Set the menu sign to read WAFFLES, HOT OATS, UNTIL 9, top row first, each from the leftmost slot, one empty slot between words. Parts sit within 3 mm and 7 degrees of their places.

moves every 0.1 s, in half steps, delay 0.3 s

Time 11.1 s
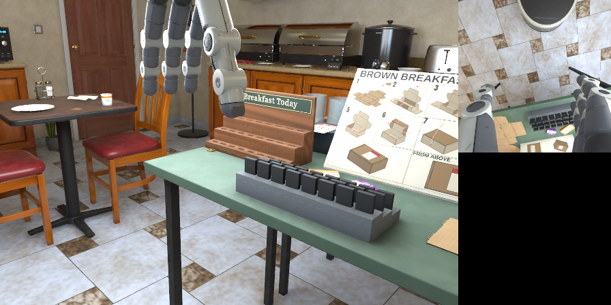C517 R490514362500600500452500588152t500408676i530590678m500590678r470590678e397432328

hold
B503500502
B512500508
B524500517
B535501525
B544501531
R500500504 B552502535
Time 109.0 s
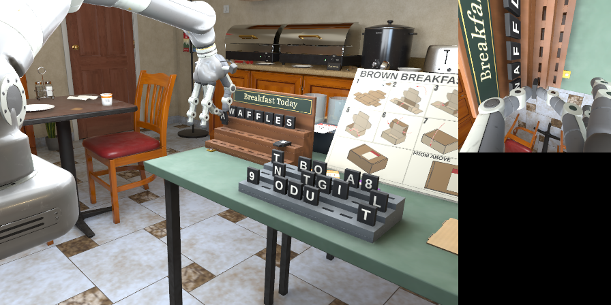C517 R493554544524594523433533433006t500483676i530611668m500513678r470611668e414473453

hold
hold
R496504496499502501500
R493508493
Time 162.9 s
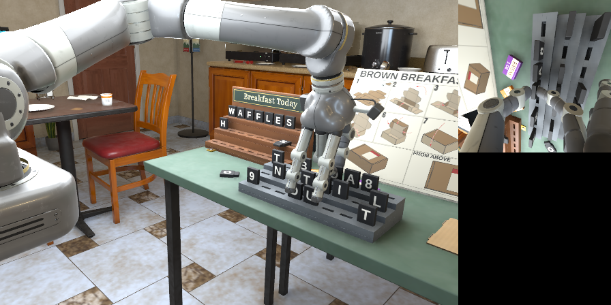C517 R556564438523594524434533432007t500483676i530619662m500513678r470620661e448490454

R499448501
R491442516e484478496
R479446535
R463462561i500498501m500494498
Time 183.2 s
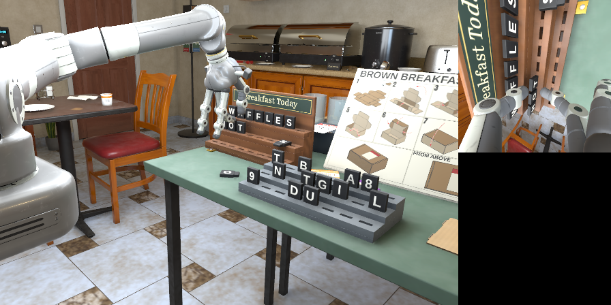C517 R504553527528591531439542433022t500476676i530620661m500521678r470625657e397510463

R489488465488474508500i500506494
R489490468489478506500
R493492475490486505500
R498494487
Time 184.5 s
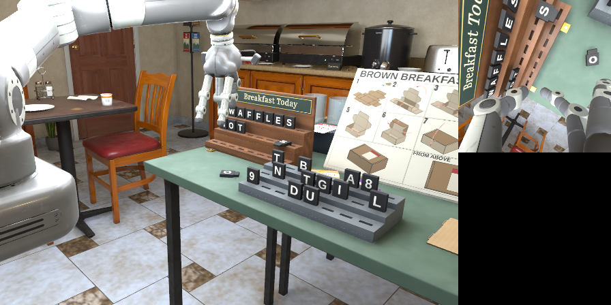C517 R498546514510597522462524411022t500476676i530619662m500521678r470625657e402492460

Rt500449496m500551495
Rt500465493
Rt500481495
Rt500489496
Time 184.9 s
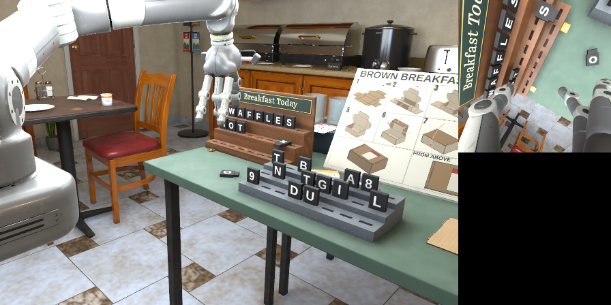C517 R498546514510597522462524411111t500435683i530619662m500569684r470625657e402492460

hold
R500500497500498500500t500506499m500492500
R500500492500492500500t500511499m500488499
R501502484499482501500
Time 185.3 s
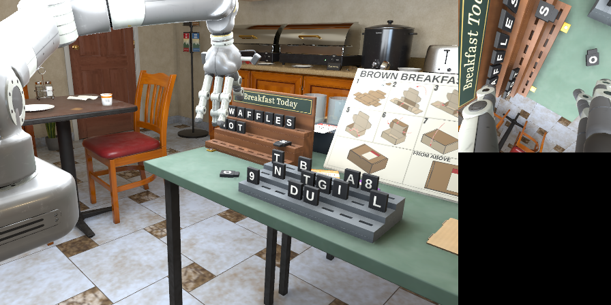C517 R498546514510597522462524411152t500409677i530619662m500590679r470625657e402492460

R501502476499474501500t500509499m500490499
R502502474499468501500t500507500m500489500
R499502477497466500500t500508500m500488500
R501502479496466502500t500507500m500488500e515476492
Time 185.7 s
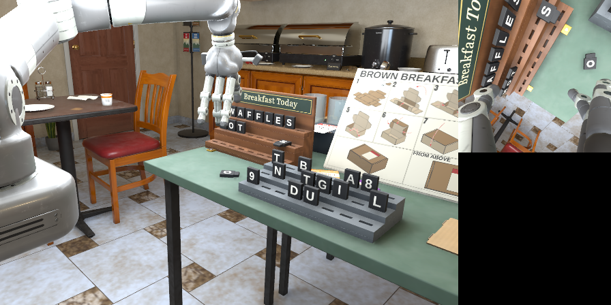C517 R498547512508597523468524408137t500418676i530619662m500579678r470625657e402490460

R501502479496466502500t500507499m500488500
R499502480499466501500t500507499m500488500
R499502480499466501500t500508499m500488500
R501502482497466500500t500508500m500488500
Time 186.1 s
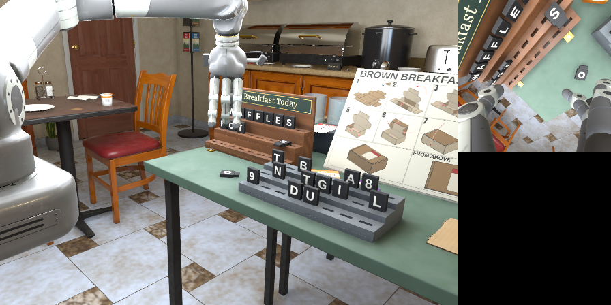C517 R498547506500598522496522402114t500427676i530619662m500564678r470625657e405484457

R501502484497466500500t500509500m500488495
R501500484496466502500t500510500m500488490
R501500484496466499500t500510500m500487484
R502502483497468500500t500510500m500489486
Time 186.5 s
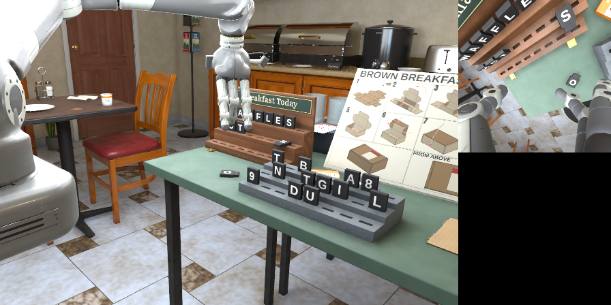C517 R498548502494598520523520405092t500435676i530619662m500550678r470625657e409477455

R498502485497468500500t500510500m500496493
R499502486497466500500t500512493m500497497e512488492
R499502486497466500500t500512488e514490494
R499502486497466500500t500512484
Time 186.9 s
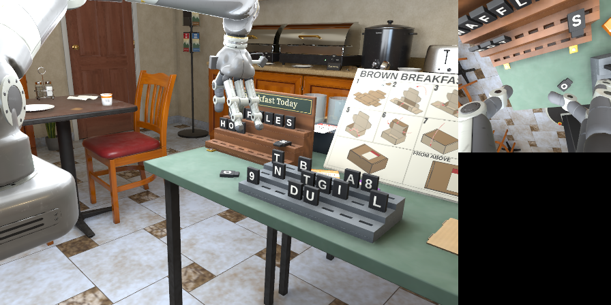C517 R498548498490598515547518414065t500446676i530619662m500534662r470625657e413472452

R501502484497466497500t500510488
R501502484497466497500t500507499i500504496m500493498r500498501
R499504486497466500500t500496504i500506495m500500499r500500499
R501504487497466500500t500498500m500501500r500501499
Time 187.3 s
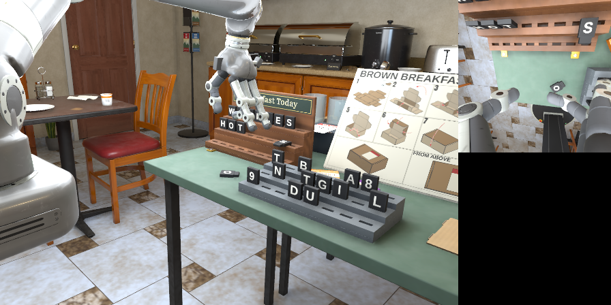C517 R498549495487599510569516429048t500461663i530619662m500532660r470625657e416469450

R500504489499466499500t500501496
R498504487499466499500t500503497m500497499r500500501
R499504486497468497500t500507499i500497502m500488496r500494505
R499504486497466497500t500499499i500500499m500499500r500499501e498494496
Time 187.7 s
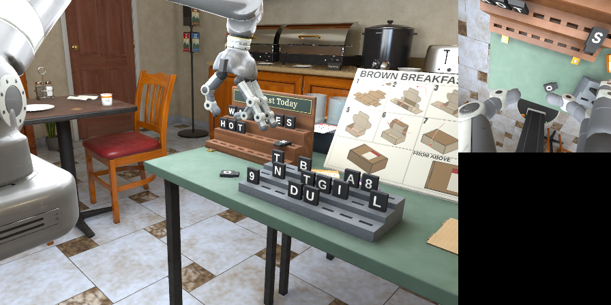C517 R498550492486599505586514450045t500463662i530623659m500531659r470625657e419466448

R498504487499466499500t500500498i500501499m500504501r500501499e498496496
R500506489499466499500m500508503
R500506489500466497500t500500499
R498506487498466496500
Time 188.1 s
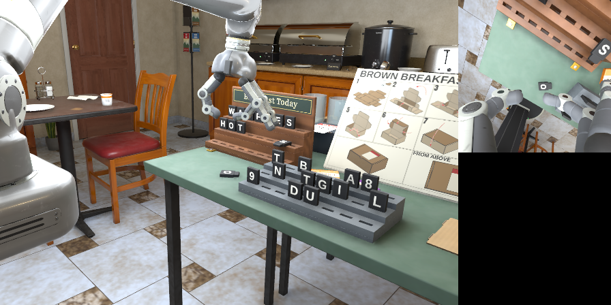C517 R498551489487599500596512475036t500466659i530622659m500526658r470622659e420463446

R498506487497466497500
R500508489499466499500
R500508489500466497500
R498508487500466497500
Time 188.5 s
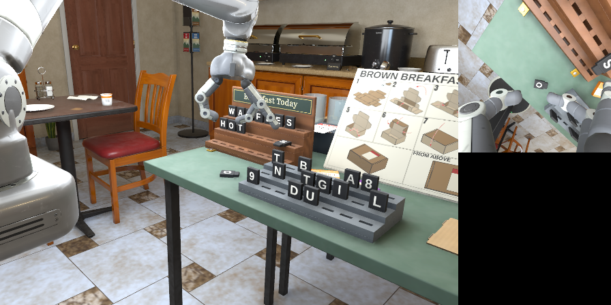C517 R497552486490599496599510501043t500466658i530625657m500532660r470625657e420461444

R497510489500466497500
R500510489500468497500
R500510489500466497500e494492495
R500510489500466497500
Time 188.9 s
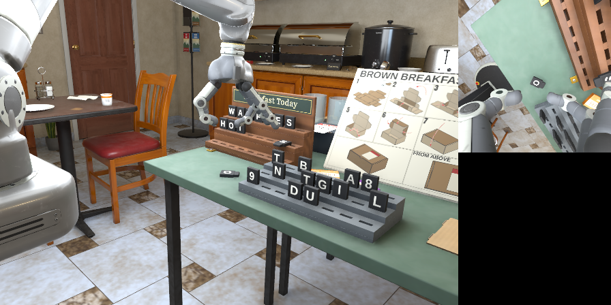C517 R497554484493600493596509528043t500466658i530625657m500532660r470625657e420458442

R498512490500466497500
R500512492500466497500
R498514490501466499500
R501514490503466497500
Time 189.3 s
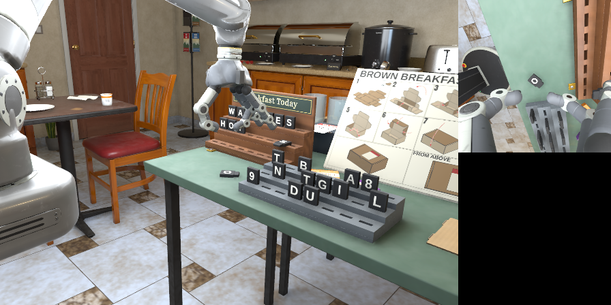C517 R497557481497600492585507552043t500466658i530625657m500532660r470625657e419456440

R500514489501468496500
R498514493500468497500
R497516494501466499500
R500518492501466499500e501492490
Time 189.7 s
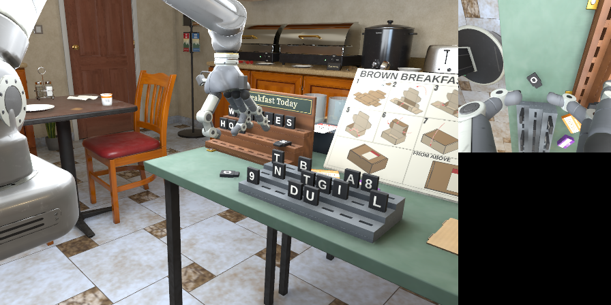C517 R497560479501600493568504573043t500466658i530625657m500532660r470625657e419453437

R500518492501466499500e500494492
R500520494503466497500
R500522494503466497500
R500524494501466499500
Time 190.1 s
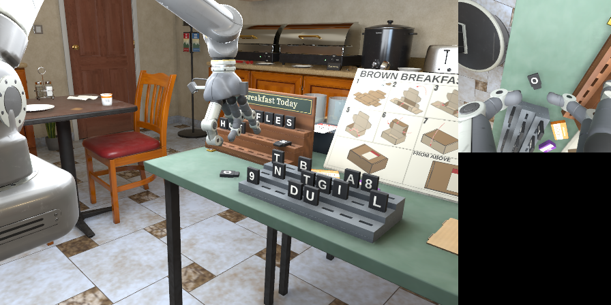C517 R497564477504600494546503589043t500466658i530625657m500532660r470625657e419451435

R500528497503468500500
R500532497503476500500
R500534497
R500528500501498499500
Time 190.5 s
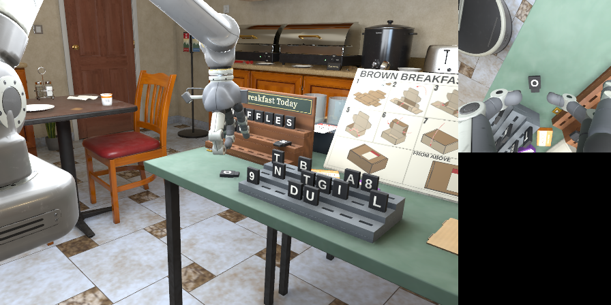C517 R497569476506600497521501598043t500466658i530625657m500532660r470625657e421449433

R500516500
R500504497500500500500
hold
R500500500
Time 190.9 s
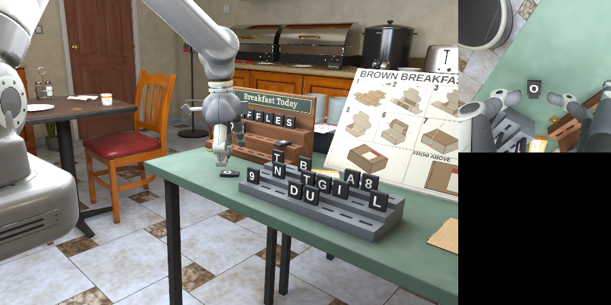C517 R497576476507600499513500599043t500466658i530625657m500532660r470625657e424450433

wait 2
R499508501
R497518503
R500526503
R500530503500498500500
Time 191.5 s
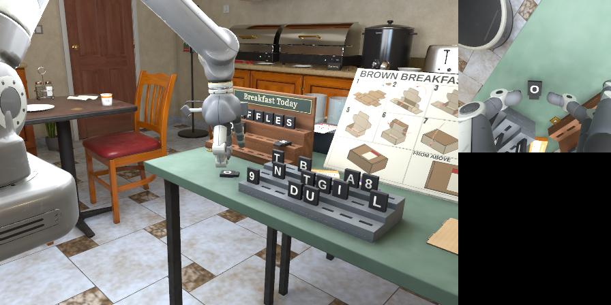C517 R497576476507600499513500599043t500466658i530625657m500532660r470625657e424450434

R499524501
R499514499e497508509
R500506500
R500504500
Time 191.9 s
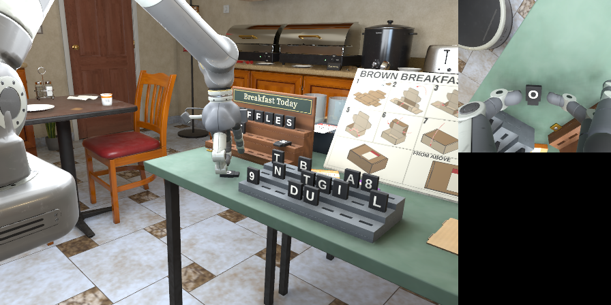C517 R497581477507600499513500599043t500466658i530625657m500532660r470625657e425453436

hold
hold
hold
Rt500507500m500495500
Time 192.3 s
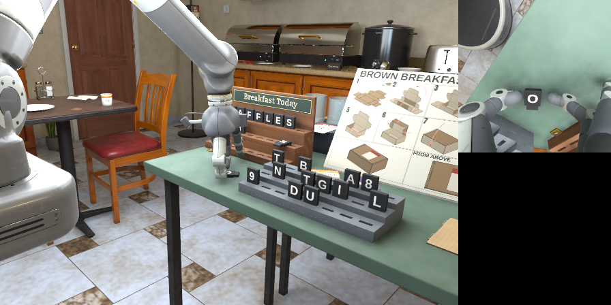C517 R497584477507600499512500599043t500466658i530625657m500532660r470625657e425454437

hold
Rm500495500
Rt500504500m500495500
Rm500495500
Rt500497500m500495500
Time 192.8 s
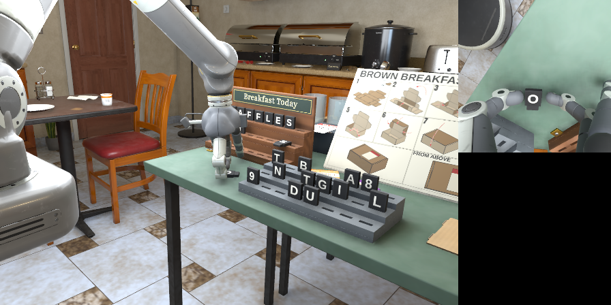C517 R497584477507600499512500599036t500470658i530625657m500529660r470625657e425454437

Rm500495500
Rm500495500
Rm500495500
Rm500495500
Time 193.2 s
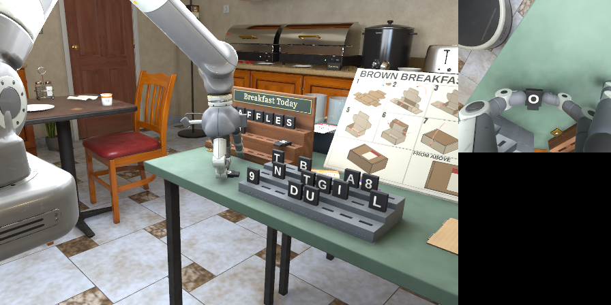C517 R497584477507600499512500599028t500473658i530625657m500524660r470625657e425454437

Rt500502500m500499500
R500502500t500505499i500498502m500498498r500498502
Ri500494505m500497498r500493506
Rt500505499i500493506m500496498
Ri500493506m500495498r500492506
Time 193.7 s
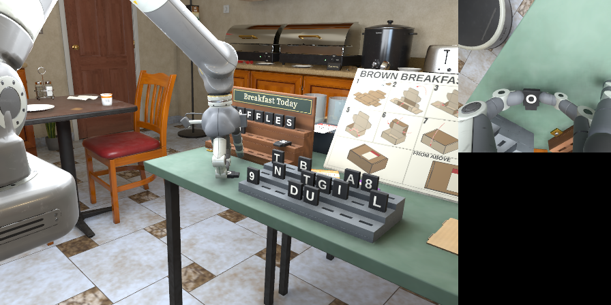C517 R497584477507600499512500599026t500469658i530625657m500518661r470625657e425454437

Ri500492506r500492506
Rr500492506
R500502500i500496503r500492505
R501502499500500500500i500494504
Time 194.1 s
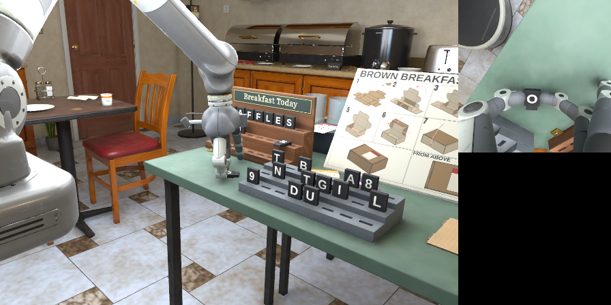C517 R497584477507600499512500599024t500471658i530619662m500519660r470618663e425454437

hold
R499502499r500496502
R499502499i500494504
hold
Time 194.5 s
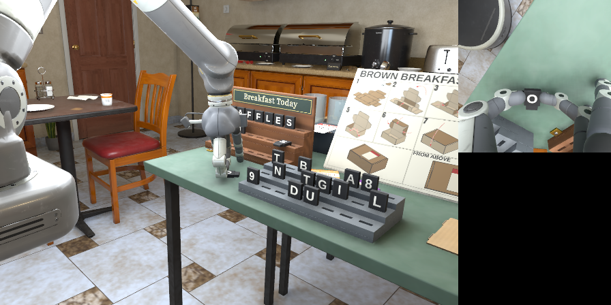C517 R497584477507600500512500599024t500472658i530616664m500519660r470609668e425454437

Ri500493504r500498502
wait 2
R500498500i500493504
R500492497
R500484497
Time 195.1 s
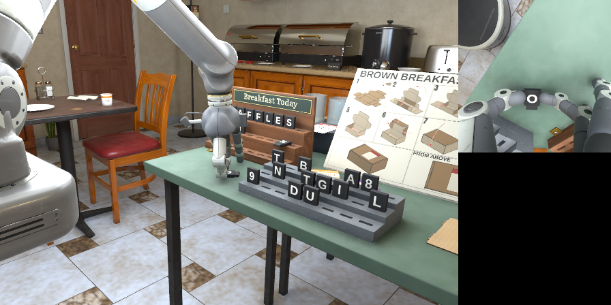C517 R497584477507600500512499599024t500472658i530612667m500519660r470607670e425453437

R500476500
R501474501
R500476500
R500484500
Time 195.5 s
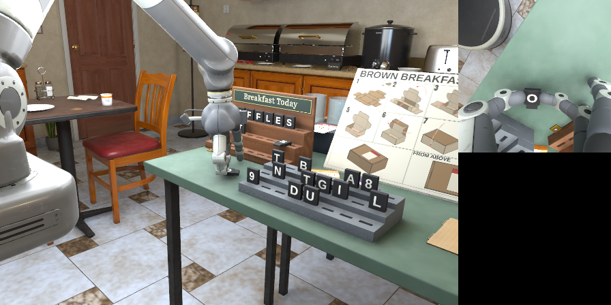C517 R497581477507600500512499599024t500472658i530606670m500519660r470606671e425452436

R500492500
hold
hold
hold
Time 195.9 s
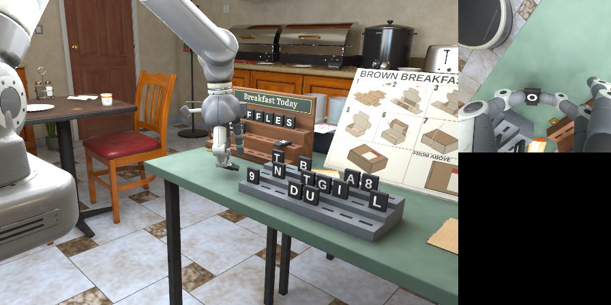C517 R497576477507600499512500599024t500472658i530606670m500519660r470606671e424450434

R500494500
R500488500
R500476500
R501464499
R504452496500506503500
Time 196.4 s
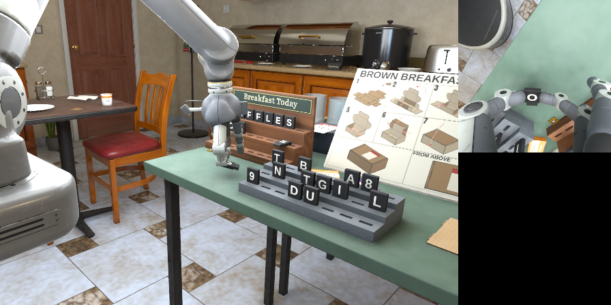C517 R497575477507600499512500599024t500472658i530606670m500519660r470606671e424450434

R510442490500512506500t500504498m500496499
R521440481502520510500e509486481
R529446469502528513500
R537460463502530515500
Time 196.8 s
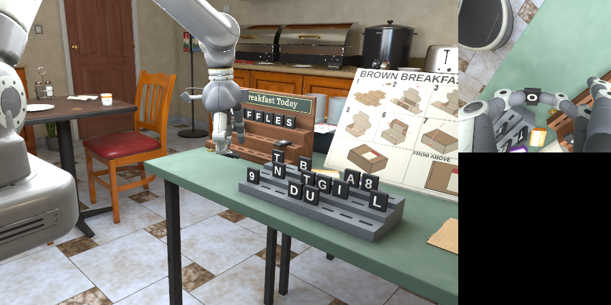C517 R497568476506600499514500599024t500472658i530605670m500519660r470606671e423447430

R540472460505530515500
R541484459505532515500
R538490459506532514500
R535496462506530514500
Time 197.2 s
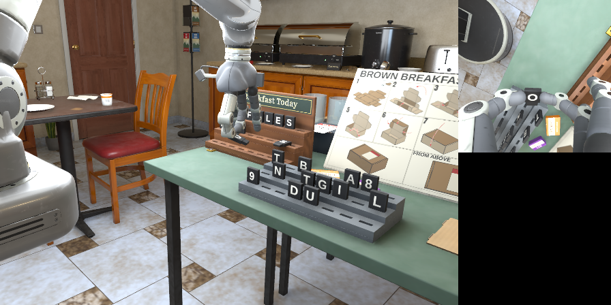C517 R503556470498600501532500595024t500472658i530605670m500519661r470606671e427444426

R534498461509530514500
R534500461510532512500e534506493
R533500462509532511500
R531500466509530511500
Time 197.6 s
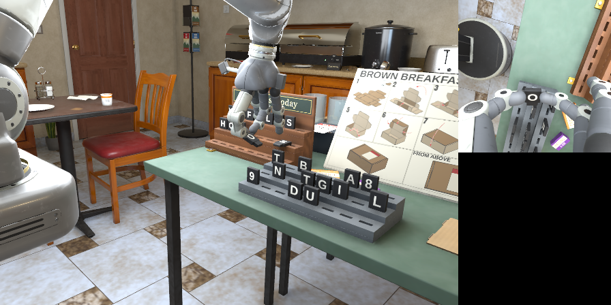C517 R512554460486599508557501582024t500472658i530605670m500519661r470606671e436445424

R533500465512530511500
R531500464513532509500
R528500464513532509500
R527500465512530508500
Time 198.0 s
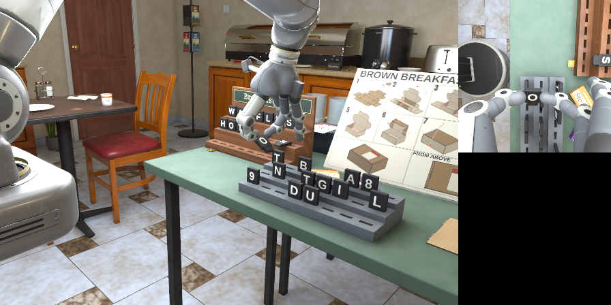C517 R519554453481596520575501566024t500472658i530605670m500519661r470606671e443446422

R529502466513530507500
R527500468514532505500
R527500465514532505500e518500487
R527500465514530505500
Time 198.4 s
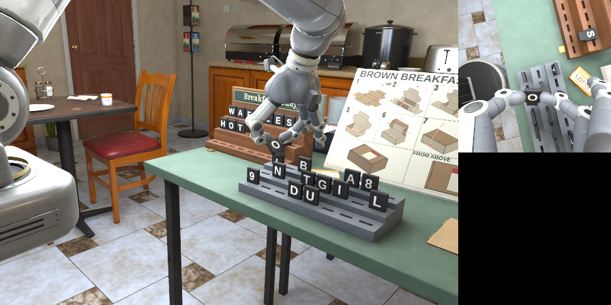C517 R526554445481592534589501546024t500472658i530605670m500519661r470606671e450446418

R527502468516530504500
R529500466514530502500
R527500465514532502500
R527500465516532501500
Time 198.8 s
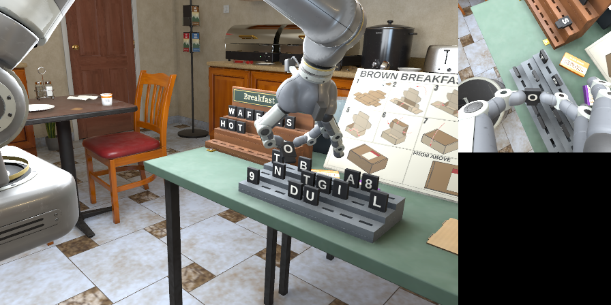C517 R531554439486588546596501526024t500472658i530605670m500519661r470606671e454446414

R524500465517530499500
R526500467515530498500
R529502466515532498500e510502493
R529502466515532498500
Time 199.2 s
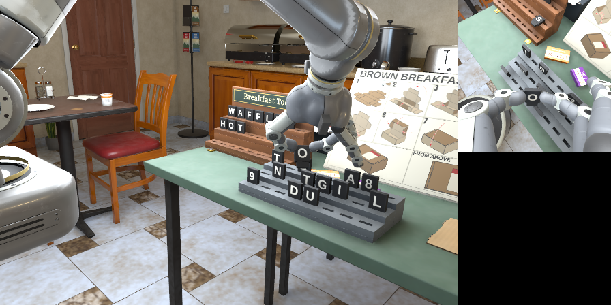C517 R539554430499580560600501500024t500472658i530605670m500519661r470606671e458446410

R528502464514530497500
R530500462514530494500
R530502462514532494500
R533504459514532494500
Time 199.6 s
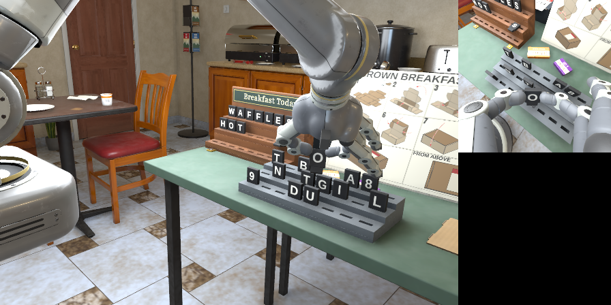C517 R545554423515573567597502476024t500472658i530605670m500519661r470606671e461446408

R534506458514532494500
R537510455514532491500
R538516456512530490500e526522505
R537532458511530491500
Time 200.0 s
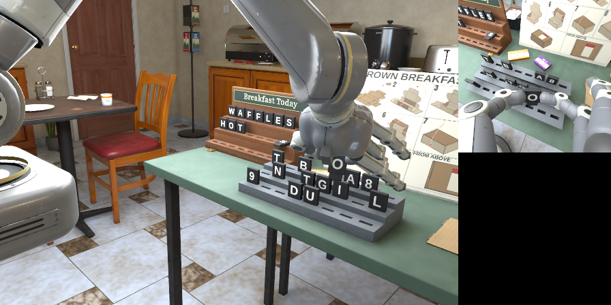C517 R552554415532565569590501456024t500472658i530605670m500519661r470606671e463446405

R531544464508526491500
R519544477505516494500
R507538493503506497500
R501526499
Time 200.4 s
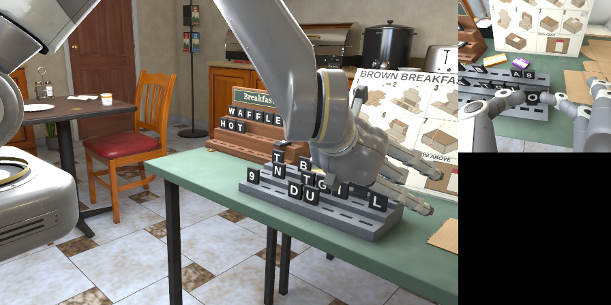C517 R561558405552556565577502437024t500472658i530605670m500519661r470606671e470451405

R499512501
hold
hold
hold
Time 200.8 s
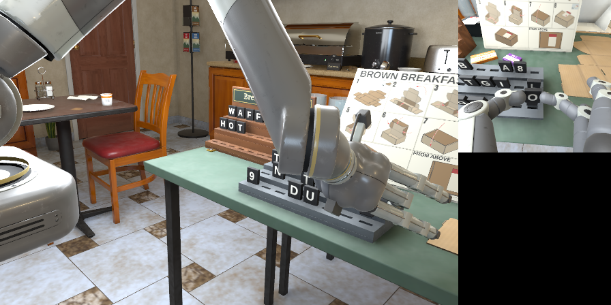C517 R564567402558553562573501431024t500472658i530605670m500519661r470606671e476457406

R500506500500504497500
R501514499500508494500t500502499m500494497
R499516499498506496500
R499514499
R497508500
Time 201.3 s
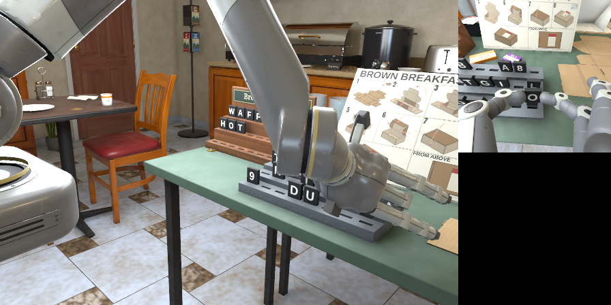C517 R564567402559552561572500430024t500472658i530605670m500519661r470606671e476458407

hold
R499504499
R499510499501500499500
R497512497507500493500
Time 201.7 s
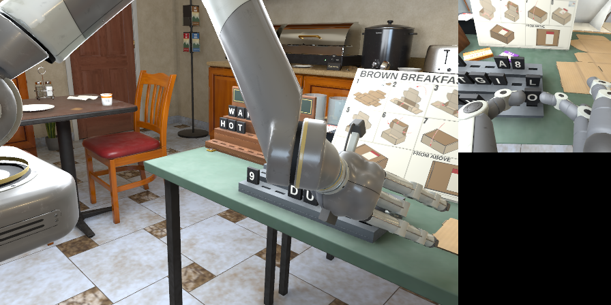C517 R564570402562551559570499429024t500472658i530605670m500519661r470606671e477460408

R494510495511500488500
R496506496510500493500
hold
hold
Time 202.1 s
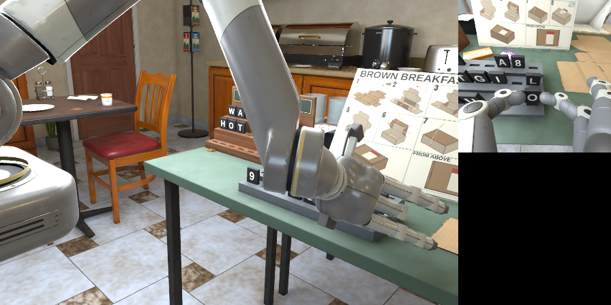C517 R563572402563548561570498428024t500472658i530605670m500519661r470606671e479461407

R500500500
hold
hold
hold
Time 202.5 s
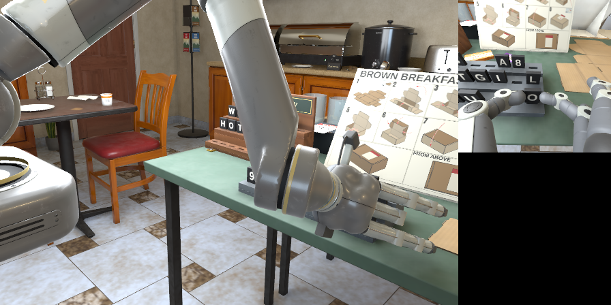C517 R563572401565544562570499428024t500472658i530605670m500519660r470606671e482463406

hold
R500502500m500496498
R500504500t500501500m500499500
Rt500499500m500501500
R500504500t500498500m500502500
Rt500496500m500504500
Rt500495500m500505500
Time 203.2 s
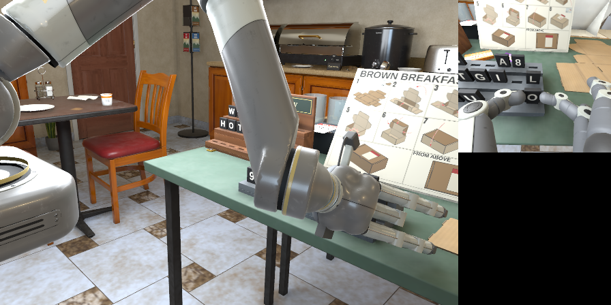C517 R563573401565544563570499428024t500472658i530605670m500519661r470606671e482464405

Rt500490502i500509495m500513500r500508494
Rt500494501i500512492r500513491
R500496500t500497500i500513491r500515489
R499492499i500511492r500512491
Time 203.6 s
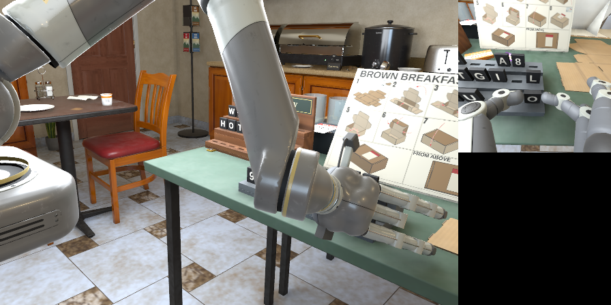C517 R563573401565544563570499428032t500468658i530606670m500523661r470606671e483464406

R497486497i500508494r500507494
R496480496i500505496r500504496
R493474496497504503500r500502498
R494472497495508506500i500502498
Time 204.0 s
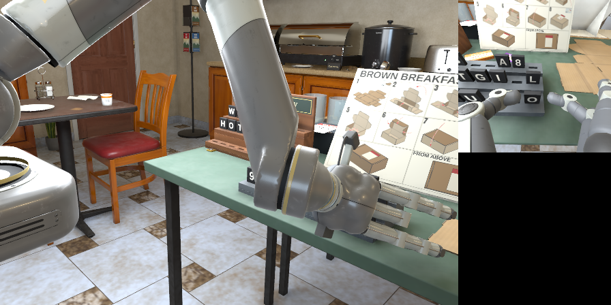C517 R563572401565544562570499428046t500464658i530621660m500533661r470621660e482463405

R496474502493514510500r500501499
R499482501491520516500
R497486503489522517500
R497486503491522519500
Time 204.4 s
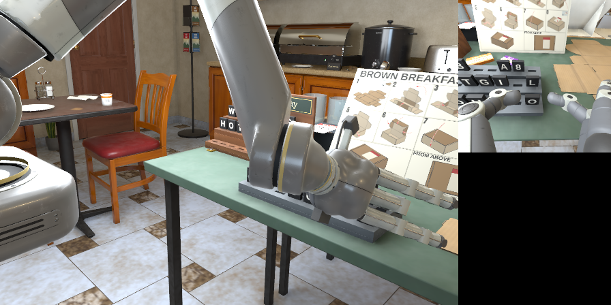C517 R561566400566547558567499425046t500464658i530623659m500534661r470624657e477458406

R499488501492522520500
R501488501494524519500
R500488503494524519500
R500488503494522519500
